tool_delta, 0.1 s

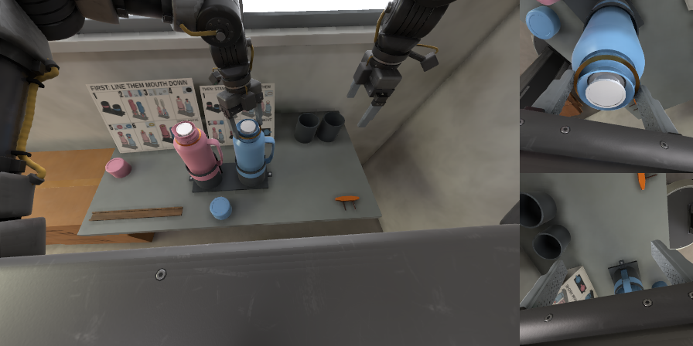R 274 332 401, 0 100 0, -1 0 -100, 110. L -36 389 379, 14 98 -17, 77 0 64, 79. Base. Camera 694, 0 87 49, 100 0 0

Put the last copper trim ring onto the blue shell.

R501500500 L499499503500508500490 B500500500
